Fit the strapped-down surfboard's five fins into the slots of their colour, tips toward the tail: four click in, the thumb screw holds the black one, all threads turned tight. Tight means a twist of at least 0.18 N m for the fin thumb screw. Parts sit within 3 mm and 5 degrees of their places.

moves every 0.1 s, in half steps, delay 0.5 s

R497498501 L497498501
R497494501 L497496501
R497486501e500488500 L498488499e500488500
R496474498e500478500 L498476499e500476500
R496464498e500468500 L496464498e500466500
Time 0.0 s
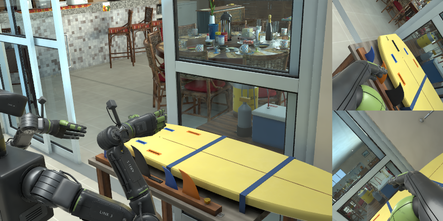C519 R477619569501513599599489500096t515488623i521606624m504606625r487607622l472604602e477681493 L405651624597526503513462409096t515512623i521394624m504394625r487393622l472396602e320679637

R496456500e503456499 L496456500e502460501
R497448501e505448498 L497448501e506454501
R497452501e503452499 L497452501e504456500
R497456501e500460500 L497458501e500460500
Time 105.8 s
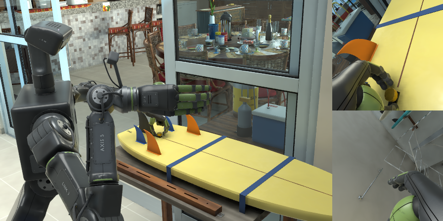C519 R512570480572514568569489428096t515488623i521606624m504606625r487607622l472604602e456633427 L482698714500600500400500496034t515478624i524429625m506429625r490461562l478460556e403624672

hold
Ll501501501
hold
hold
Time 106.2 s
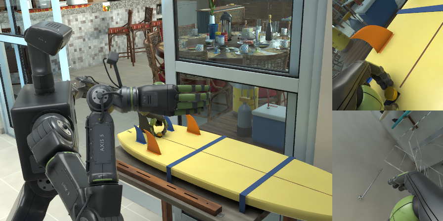C519 R511570480572513568569489428096t515488623i521606624m504606625r487607622l472604602e456633427 L482698714500600500409500459033t515478624i524430625m506429625r490460565l478460558e398618674

L497496510
L495498527497498501500
L481498524
L465498502
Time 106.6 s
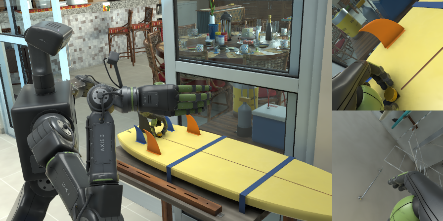C519 R512570480572513568569489428096t515488623i521606624m504606625r487607622l472604602e456632427 L482698714500600501417501445033t515478624i524430625m506429625r490460566l478461559e398617674

L472496479
L499496463
L523498451
L536498442i501506499
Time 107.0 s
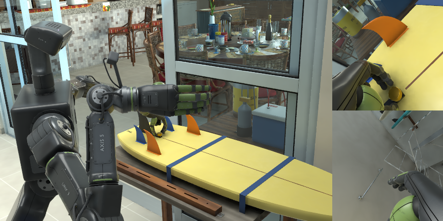C519 R512570480572513568569489428096t515488623i521606624m504606625r487607622l472604602e456632427 L481699718500600499417499444033t515478624i524430625m506429625r490460566l479461560e399618674

L533498463i500510498
L531500489i499510498
L507498522i500502500m501506499
L493496528i500499501m500502500
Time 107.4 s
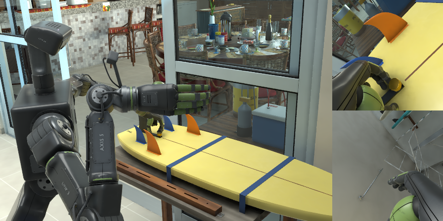C519 R511570481572513568569489428096t515488623i521606624m504606625r487607622l472604602e456633427 L477698715500600500418500443037t515478624i523422626m506429625r490460566l479461560e394616674

L487498520i500497501m500501500
Lm500499500
hold
hold
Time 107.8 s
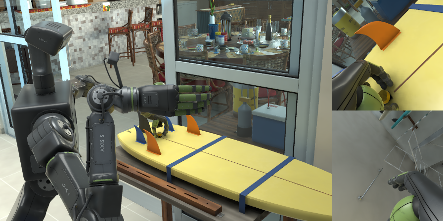C519 R512570480573513568569490428096t515488623i521606624m504606625r487607622l472604602e456633427 L484698711500600500417499444033t515478624i523432624m506429625r490460566l479461560e398617674

L499498497500496500500i500501500m500501500
L497498496500476500500t501497500i500502500
L497498496500454500500t501489498i500505499m500505499r500499498l500500498e505512498
L500496500500444500500t501496500i500502500m500502500r500499500l500500499e505522494
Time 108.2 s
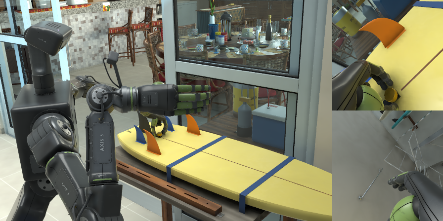C519 R511570481572514568569489428096t515488623i521606624m504606625r487607622l472604602e456633427 L482699715500600499417499444033t515478624i523429625m506430625r490460566l479461560e398618674

L500496500500430500500t500501500i500499500m500500501l500500501
L500496500500412500500t500504501m500498501r500500501l500500501
L503496499500398500500t500503501
L500496500500394500500
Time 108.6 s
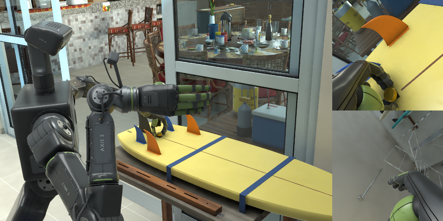C519 R512570480572513568569489428096t515488623i521606624m504606625r487607622l472604602e456632427 L482699714500600499424499435031t515476624i523431625m506430625r490460566l479461560e399618674

L499496497500396500500
L499496497499400502500
L499498497499418502500
L500498496499454502500
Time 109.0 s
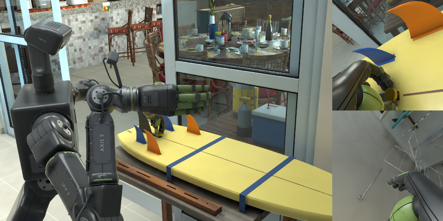C519 R512570480572513568569489428096t515488623i521606624m504606625r487607622l472604602e456633427 L482699715500600499471499404029t515475624i524431625m506431626r490459566l479461560e403623672

L497496496
hold
hold
L497498496502502501500t500493500i500504500m500506500
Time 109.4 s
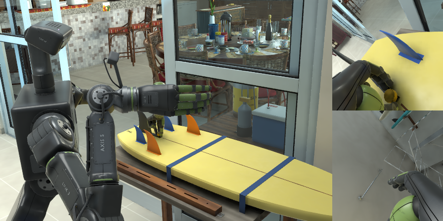C519 R512570480573514568569489428096t515488623i521606624m504606625r487607622l472604602e456633427 L483698715501600499543499410031t515476625i524430625m506431626r490460566l478461560e421629666

L497496496504500500500
Li500504500m500506500
Lt500499499i500505500
Lm500501499
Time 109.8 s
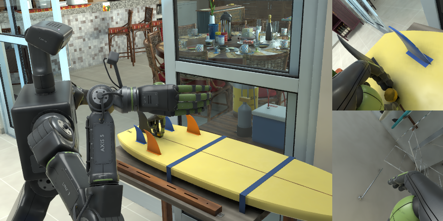C519 R512570480573513568569489428096t515488623i521606624m504606625r487607622l472604602e456633427 L482698714500600499554499416031t515476625i524430625m506431626r490460566l478461560e428630662

Lt500497499i500500499m500502499
Lt502478494i499507498m499510496r500500499l500500499
Lt504462484i498515494m499517492r500500497l501500497
Lt505456478i497520493m499521490
Li497520492r500500497l501499497
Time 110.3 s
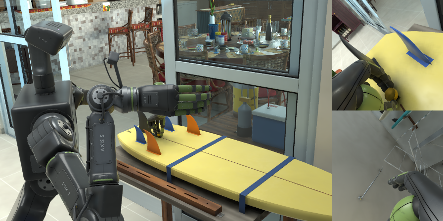C519 R512570480572513568569489428096t515488623i521606624m504606625r487607622l472604602e456633427 L482698714500600501554501416022t515472625i524435625m506436626r490460566l478461560e427630662

Lt506454474i496523490m499523487r500500497l501499497
hold
Lr500500497l500500498
Lm501522488r500500497l500500498
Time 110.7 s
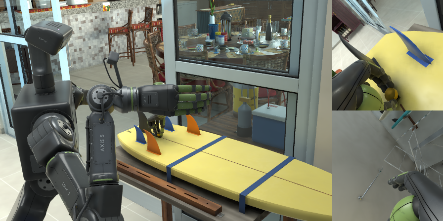C519 R512570480572513568569489428096t515488623i521606624m504606625r487607622l472604602e456633427 L482698714500600501554501416019t515470624i524436625m506437625r490460565l479461559e427630662

hold
L496496500500502500500i497524490m502521489r500499497l500499498
L497496501500516500500
L496496500500532500500
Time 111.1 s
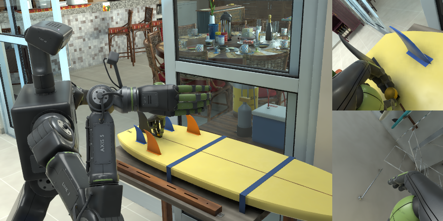C519 R512570480573513568569489428096t515488623i521606624m504606625r487607622l472604602e456633427 L482698714500600501554501416017t515469624i523436625m504438625r490460561l479460555e427630662

L496496500500544500500
L495496502502550501500t505455474i497525489m505517491r499499499l500499499
L497496501502554501500
L497496501500554500500t503456475i498526489
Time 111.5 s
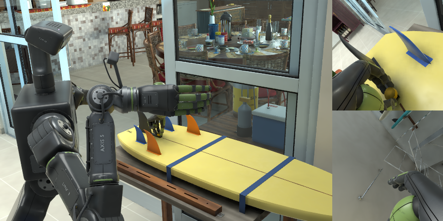C519 R512570480572513568569489428096t515488623i521606624m504606625r487607622l472604602e456633427 L482698714500600501554501416016t515469624i523436625m503439624r490460558l479460553e427630662

L496496503500554500500t501456475i502529488r500499499
L498494504500552500500
L501494503500548500500t496457475i505530488e469478513
L501494503500544500500
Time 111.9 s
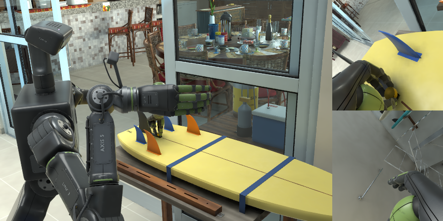C519 R512570480572513568569489428096t515488623i521606624m504606625r487607622l472604602e456633427 L482698714500600501527501404014t517468624i522435625m500443624r490459557l479459552e417629667

L502494501500542500500t494457475i504530487
L502494501500540500500
L502496501501540498500t495457475i497528488
L502496501501538498500
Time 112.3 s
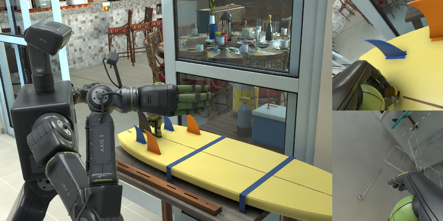C519 R511570480572513568569489428096t515488623i521606624m504606625r487607622l472604602e456633427 L482699714500600501489501401013t522467624i515433625m501445623r490458556l478458551e407626671

L504496502500530500500
L504496502500520500500
L504496502501516498500t497458476i498530487m505516491
L504496500499514497500
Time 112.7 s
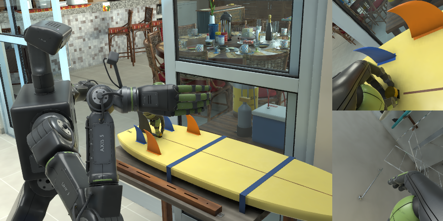C519 R512570480572513568569489428096t515488623i521606624m504606625r487607622l472604602e456633427 L481698714499600500460500408012t517467624i526435625m500444623r490457556l478458551e402623672

L504498493498514499500t518467481i499526490m504515492
L497498487500516500500t516476486m505519489
L494494486500524500500t515479487i499520491m504522487
L496494482498532499500t510484489i497521490m501525485
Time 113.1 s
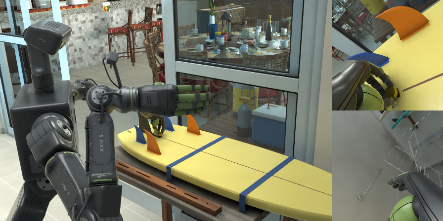C519 R511570480572513568569489428096t515488623i521606624m504606625r487607622l472604602e456633427 L481698714499600501442500419012t512466623i522433625m500445623r490457556l478458551e399621673

L497498485497528501500t508486491i498523490m500526485
L495498488499518502500t508487492
hold
Lt507487492i499525489m499527485
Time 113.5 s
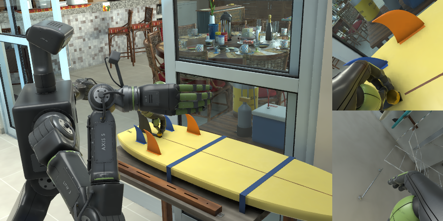C519 R512570481573514567569489428096t515488623i521606624m504606625r487607622l472604602e456633427 L482699716500600502434501425000t510440613i523442624m503440626r490457556l478458551e398621673

L497494496500500500500t508487491m499527484
Lm499528484
Lt508487491
L496496491i499523489
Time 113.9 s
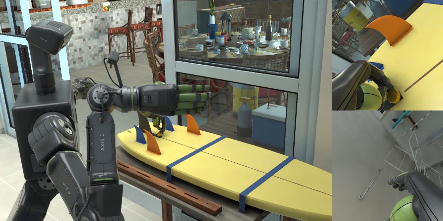C519 R512570481572514568569489428096t515488623i521606624m504606625r487607622l472604602e456633427 L482698716500600501422501437000t512437611i521440625m506439626r490457556l478458551e397620674

Li499523488
Lt507487491i499523488
L497492492498496499500t505494496i499517491m498523487r500500501l500500501
L498484495497488501500t502516507i502502497m499507494r500501502
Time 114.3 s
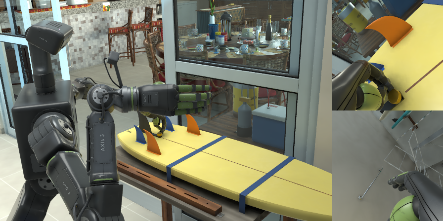C519 R512570481573514568569489428096t515488623i521606624m504606625r487607622l472604602e456633427 L483698716500600502422501437000t512437612i521441625m506439627r490457556l478458551e397620673

L496478494497478501500t500538512i503487500m499492498r500502506l501502505
L496478494497470501500t499542512i502481502m498488499r500502509l501503507
L499484497498466499500t501534509
L501494498498464499500t501514502i500493501m500494501l500501504
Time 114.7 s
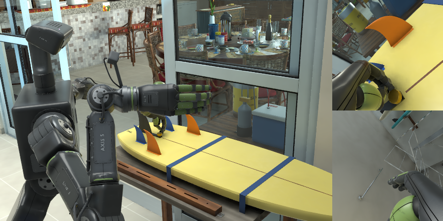C519 R512570481572514568569489428096t515488623i521606624m504606625r487607622l472604602e456633427 L483698717500600502422501437000t513437612i522442624m506439627r490457556l478458551e397620673

L501498498500464500500r500500502
L499496497500464500500i499500501
L498496495500464500500i499501500
L498496495500464500500t501499500i499501500m500500499
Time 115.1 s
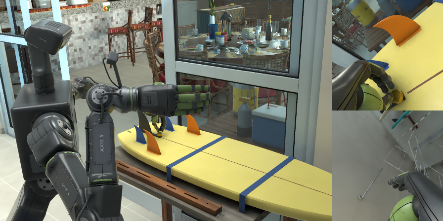C519 R511570480572513568569489428096t515488623i521606624m504606625r487607622l472604602e456633427 L482694716500600500432500426017t513466623i525433624m506434625r490460561l479460555e397619674

L497496496500462500500
L497496496500462500500i500501500
L497496496502464501500
L498496495502464501500
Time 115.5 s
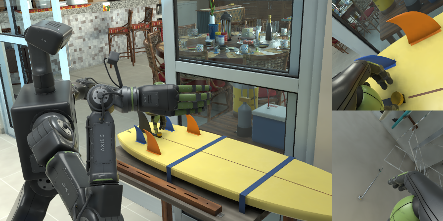C519 R512570481572514568569489428096t515488623i521606624m504606625r487607622l472604602e456633427 L482694716500600499454499411038t514480625i525426625m506428626r490460566l478461559e400621673

L498496495500462500500
L497496496500462500500
L499496497500464500500
L497498496500466500500e537506490
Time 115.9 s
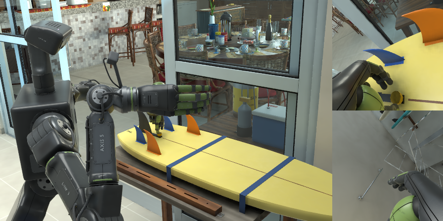C519 R512570480572513568569489428096t515488623i521606624m504606625r487607622l472604602e456633427 L482694715500600499480499402036t515479625i524427625m506428625r490460566l478461559e405623672

L497498496500472500500
L499496497500480500500
L499496497500490500500
L498496499500496500500
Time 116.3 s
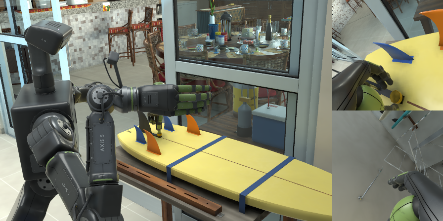C519 R512570480572513568569489428096t515488623i521606624m504606625r487607622l472604602e456633427 L482693715500600500508500400036t515479625i524428625m506428625r490460566l478461559e411626670

hold
hold
L498510499
L500520500
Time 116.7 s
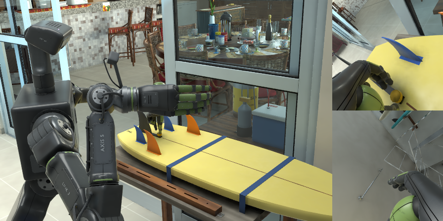C519 R512570480572513568569489428096t515488623i521606624m504606625r487607622l472604602e456633427 L482693714500600500529500404036t515479625i524428625m506428625r490460566l478461559e416627668

L501524498
L499520497
L496512498
hold
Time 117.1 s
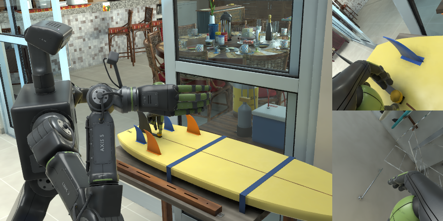C519 R512570480572513568569489428096t515488623i521606624m504606625r487607622l472604602e456633427 L482693714500600500530500405036t515479625i524428625m506428625r490460566l478461559e417627668

hold
hold
L502498501t500494500i500504501m500505500
hold
